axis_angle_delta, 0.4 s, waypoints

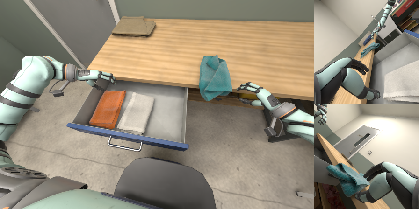R 523 -269 839, 55 47 -69, 53 45 72, 40, tips 13 13 104, 18 65 105, 4 65 105. L 454 311 872, 15 -30 -94, -42 84 -34, 53, tips 13 -6 105, 18 -72 105, 4 -72 105. Base. Head 12 46. Camera 205 16 1231, 47 14 -87, 19 -98 -5

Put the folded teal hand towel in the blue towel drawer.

right position: 3.1 3.4 -1.1; rotation: -0.57 0.60 -0.56 0.5; gripper: 4.0; thumb: 0.0 0.1 0.0; index: 0.0 -0.1 0.0; middle: 0.0 0.0 0.0
left position: 0.0 0.0 0.0; gripper: 5.3; thumb: 0.0 0.0 0.0; index: 0.0 0.0 0.0; middle: 0.0 0.0 0.0
base: 0.0 0.0 0.0
